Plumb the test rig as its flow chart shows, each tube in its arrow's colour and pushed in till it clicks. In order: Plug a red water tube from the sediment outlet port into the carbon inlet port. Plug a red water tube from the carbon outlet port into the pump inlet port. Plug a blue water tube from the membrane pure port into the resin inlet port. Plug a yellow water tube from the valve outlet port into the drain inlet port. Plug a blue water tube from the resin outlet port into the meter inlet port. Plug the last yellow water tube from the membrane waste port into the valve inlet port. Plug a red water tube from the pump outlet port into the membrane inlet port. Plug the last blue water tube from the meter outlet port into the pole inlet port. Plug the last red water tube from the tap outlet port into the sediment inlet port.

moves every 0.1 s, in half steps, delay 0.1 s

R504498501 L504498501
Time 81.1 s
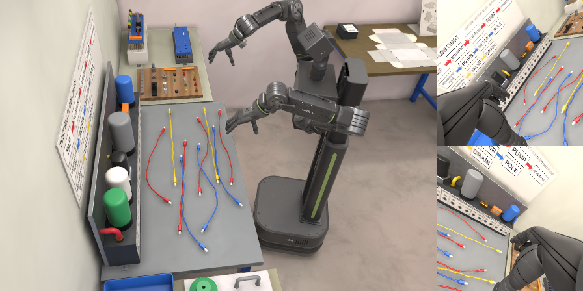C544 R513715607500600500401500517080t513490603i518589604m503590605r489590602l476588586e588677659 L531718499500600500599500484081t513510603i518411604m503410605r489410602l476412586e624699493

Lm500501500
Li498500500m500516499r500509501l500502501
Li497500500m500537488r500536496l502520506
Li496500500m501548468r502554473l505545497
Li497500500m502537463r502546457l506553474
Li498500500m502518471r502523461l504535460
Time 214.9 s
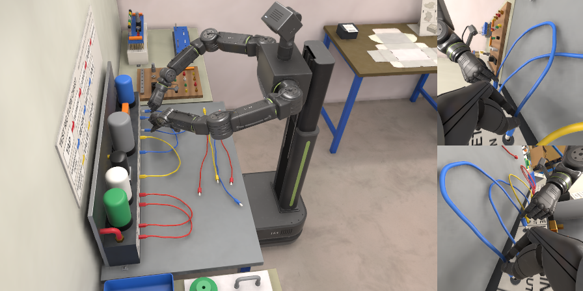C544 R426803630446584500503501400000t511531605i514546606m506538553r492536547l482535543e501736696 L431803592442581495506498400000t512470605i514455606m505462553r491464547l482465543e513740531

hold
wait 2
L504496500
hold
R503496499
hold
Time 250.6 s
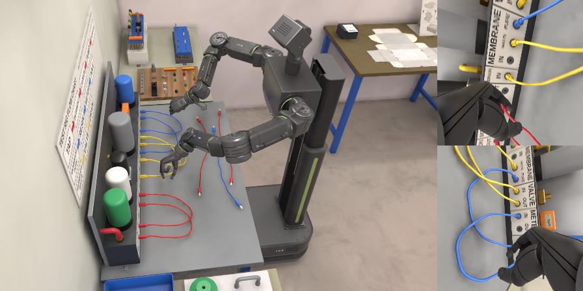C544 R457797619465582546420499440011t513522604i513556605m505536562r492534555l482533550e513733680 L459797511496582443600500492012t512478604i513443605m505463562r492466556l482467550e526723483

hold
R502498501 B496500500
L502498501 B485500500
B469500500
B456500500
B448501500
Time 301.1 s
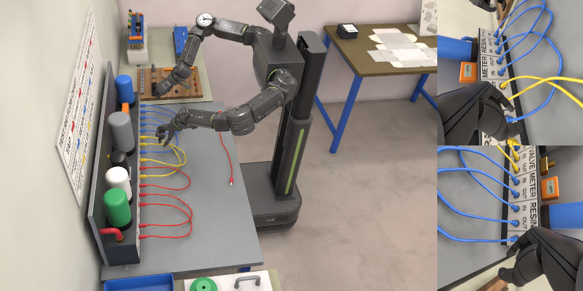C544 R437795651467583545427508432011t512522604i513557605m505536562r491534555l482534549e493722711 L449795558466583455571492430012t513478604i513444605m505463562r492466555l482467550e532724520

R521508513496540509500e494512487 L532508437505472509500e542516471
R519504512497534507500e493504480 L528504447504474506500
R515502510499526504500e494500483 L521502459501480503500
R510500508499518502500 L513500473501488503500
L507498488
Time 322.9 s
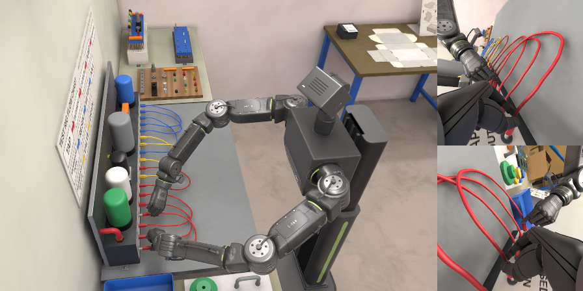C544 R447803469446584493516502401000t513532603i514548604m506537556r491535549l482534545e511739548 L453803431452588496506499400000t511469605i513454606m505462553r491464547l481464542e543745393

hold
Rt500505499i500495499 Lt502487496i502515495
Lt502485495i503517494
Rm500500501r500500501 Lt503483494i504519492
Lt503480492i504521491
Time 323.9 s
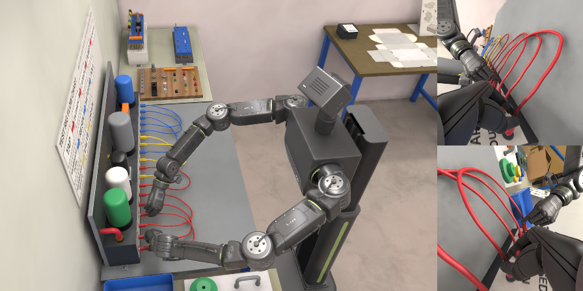C544 R445803469446584493516502401000t514532604i514548605m506537557r492535551l482533546e511741546 L451803431452588496506499400000t512468605i514454606m505462553r491464547l481464542e541746396

R480502501t499507498i500493498 L480502496499500502500t503477490i504525488
R478504502t499508497i501491497 L479504494
R476502506t498510497i501490497m500501499r500500499l500500499 L480502492
R475504509t498510496i502489496 L478504489
R477506510t498511496i502487495m500501498r500500498 L477504487
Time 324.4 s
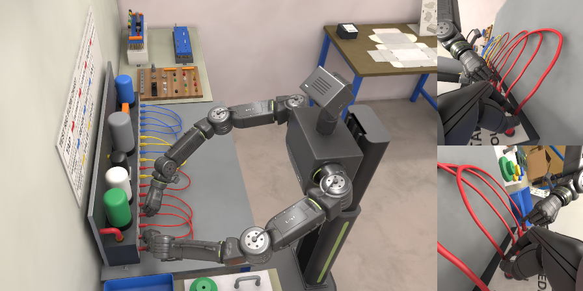C544 R443803469446584492517501401000t516533604i513549605m506537557r492535551l482534546e512744542 L449803430452588496505499400000t514468605i515453607m505462553r491464547l481464542e539747401

R478506511t498512496i502486495l501501499 L480506485
R478508511t498513495i502484494r500501499
R484506509i502483493m500500499r500501499l500501499 L488504493
R491504505t499514494i503481493m500500498r500501499l500500499 L496502499
R501502503t499515493i503480492r500501498 L505500504
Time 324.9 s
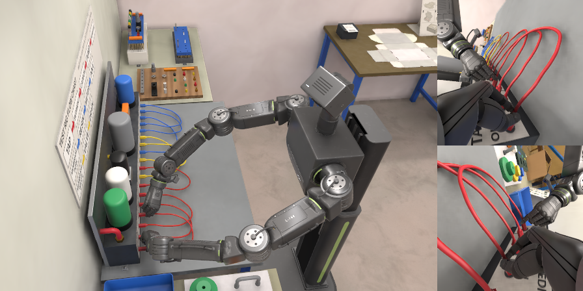C544 R443803469446584492517501402000t516535603i513550605m506538555r492535549l482535545e512745542 L448803429452587497505499400000t517464604i515450607m505462553r491464547l481464542e538747403

R511500500t499516492i503479491l500500499 L511498509e515488469
R518502499m500500499 L515498510
R515500500l500501499e497486507 L513496510
Lt500484493i504526489
Rt501515494i503482492 Lt500481492i504527488
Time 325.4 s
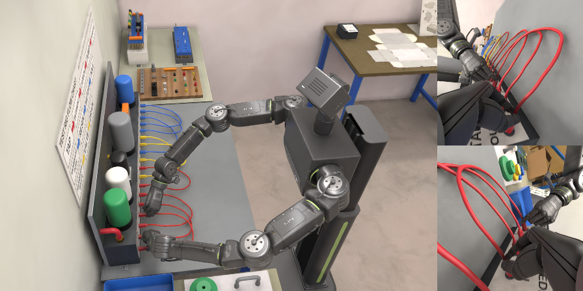C544 R443803468446584492516501401000t513534603i513549605m506538553r492536547l482535543e511742545 L449803430451587496506498400000t515466604i514452607m505462553r491464547l481464542e540745397

Rt502517492i504481491 Lt501479491i505528487
Rt501517493i502480491
Rt500513495i497486494
Rt502507498i500491497
Rt502504499i500493498m499500502r500499501l501499501 L504496501
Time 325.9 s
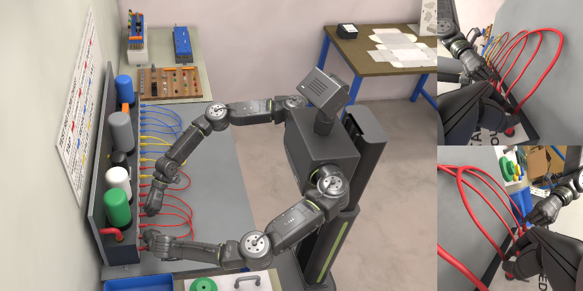C544 R444803469446584492516502401000t511534603i515548605m506538553r492536547l482535543e511741545 L449803430451587496506498400000t514467604i513452607m505462553r491464547l481464542e541745396

Rr500499502l501499502
Rm500499503r500499503
Rt502506498l500499502 L506498502
L504498501
hold
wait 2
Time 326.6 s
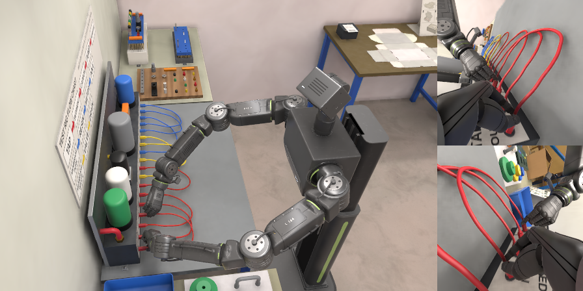C544 R444803468446584492516502401000t512533604i514548605m506536556r492535550l482534546e511741545 L449803430451587496505498400000t514466604i513452607m505462553r491464547l481464542e540745397

Rm500500501
Rt501503499i500496498r500499501l500500501 Lt501484493i504522491m500500501r500500501l500501501
Rt501492501i499507500m500500502r500500502 Lt499501499i501504498m500501504r501502503l501501503
Rt501480501i499518500l501499502 Lt499519500i500485499m500501508r500501505l501502505
Rt501478500i499520500m499500502r500500502l501499503 Lt499524501i499479499m500501508r500501504l501502506
R504498501i500516500 Lt499524500i499476498r500501503
Ri500507500m500500504r500500502 Lt500512500i500488499r500500502l500501503
Rt500497500l500500501 Lt500504499m500500501
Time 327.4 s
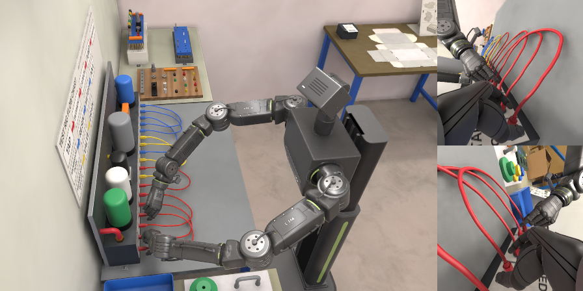C544 R444803469446584493516502401026t513513604i512567605m505536559r492535553l482533549e511741545 L449803430451587496505498400026t513487605i513434606m505463561r491465552l482467549e540745397

Lr500500502l500500501
Rm500500501r500499501 Lt500499500i500501500
hold
R504496501 L506496502
R506492502 L509492504r500501501
R514482503 L516482504
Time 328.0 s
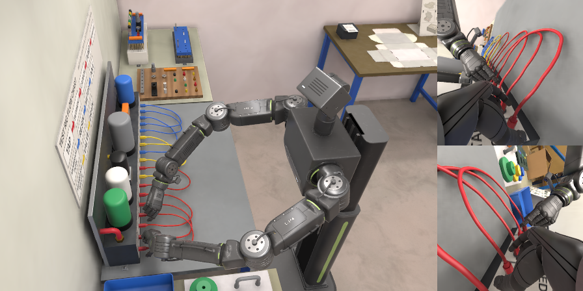C544 R444803468446584492516502401030t512510604i513569605m505536562r492534555l482532550e511741545 L449803430451587496505498400031t513491605i513430605m505463562r492466555l482467550e540745397

R522468505 L524470505
R541452506 L540454508
R559440509 L560440511
R582432511 L583432514
R601428517e509384542 L599428516e560444431
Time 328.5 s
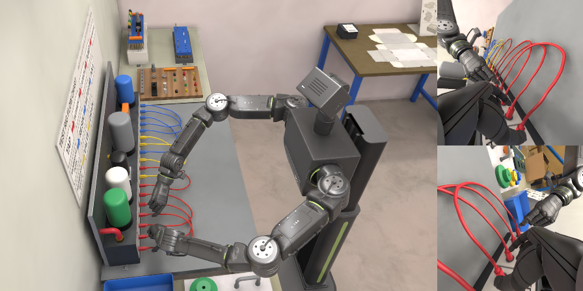C544 R451795469445583493516502401030t512510604i513569605m505536562r492534555l482532550e510733551 L457795432451587496506498400031t513490605i513431605m505463562r492467555l482467550e545741389

R609430518e516384541 L607428517
R608434520e520410542 L605432517
R593446516e518450542 L589444514
R568460512 L566458512
R543476506 L540474508
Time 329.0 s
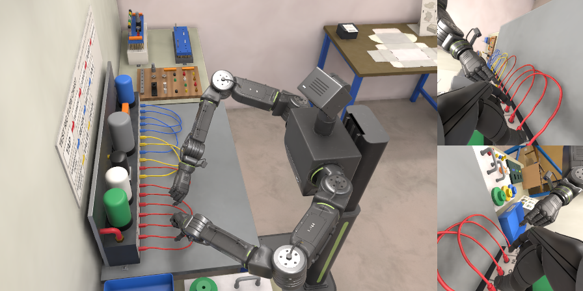C544 R471781473445583492516502401030t512510604i513569605m505536562r492534555l482532550e513712561 L477781435451587496506498400031t513490605i513431605m505463562r492467555l482467550e558729376

R522488505
hold
L504498501
hold
hold
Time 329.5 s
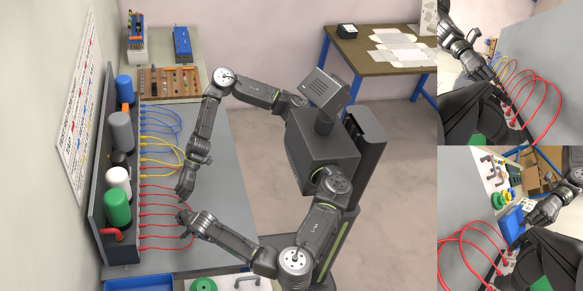C544 R475779473446584493516502401030t512510604i513569605m505536562r492534555l482532550e514711564 L480779435451587496506498400031t513490605i513431605m505463562r492467555l482467550e562728373

hold
hold
hold
hold
hold
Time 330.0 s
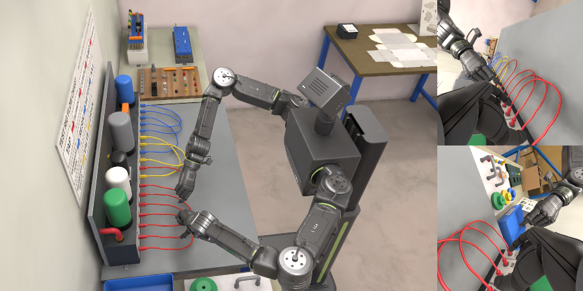C544 R475779473446584493516502401030t512510604i513569605m505536562r492534555l482532550e514711564 L480779435451587496506498400031t513490605i513431605m505463562r492467555l482467550e562728373

done
